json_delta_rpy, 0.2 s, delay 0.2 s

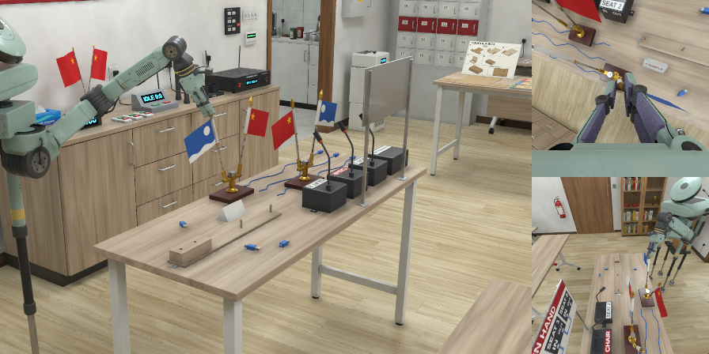R 769 295 1141, 44 17 -88, -11 -96 -24, 13. Base. Camera 1166 -1951 1625, -8 95 -31, 100 9 1

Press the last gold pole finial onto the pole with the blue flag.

{"arm": {"grip": 0.32}}
